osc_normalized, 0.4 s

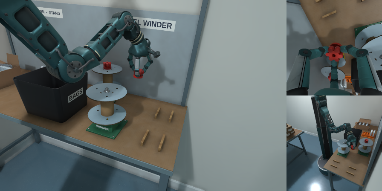R 559 222 246, 13 20 -97, -99 8 -12, 34, tips 0 -25 151, 23 13 152, -21 12 151. Base. Camera 223 -455 514, 43 78 -46, 89 -44 8

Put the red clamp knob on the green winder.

[0.000, 0.000, 0.000, 0.000, 0.000, 0.000, 0.74, 0.000, 0.000, 0.000, 0.000, -0.006, 0.000, -0.003, -0.006, 0.000, -0.675, 0.003, -0.012]
